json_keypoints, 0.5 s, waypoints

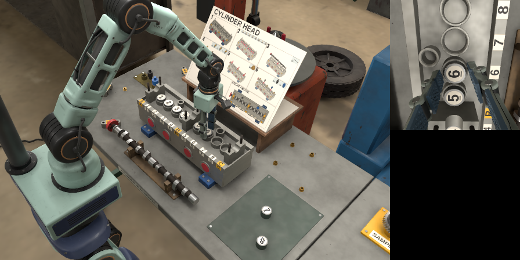R 496 -43 155, 0 0 -100, -95 -30 0, 44. Base. Camera -175 -737 1120, 47 53 -71, 75 -66 0
{"arm": {"points": [495.8, -42.8, 274.9, 526.2, -33.5, 154.8, 465.2, -52.6, 154.9]}, "base": [0.0, 0.0, 0.000]}

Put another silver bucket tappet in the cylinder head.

{"arm": {"points": [495.3, -54.7, 304.2, 525.8, -45.4, 184.1, 464.7, -64.6, 184.2]}, "base": [0.0, 0.1, 0.000]}
